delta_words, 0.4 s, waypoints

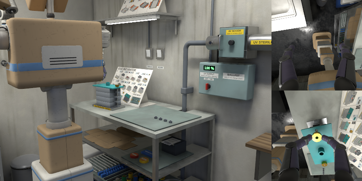R -272 255 1925, 0 100 -1, 83 0 56, 24, tips 0 -20 145, 0 21 146. L -746 60 1550, 0 100 1, 82 0 58, 126, tips 0 75 146, 0 -74 147. Base. Camera 458, 0 18 98, 100 1 0

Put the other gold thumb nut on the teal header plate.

R left 4 down 9 away 6 tipaway 0 close 14t500514494i500479491 L right 1 tipaway 0 B500500500
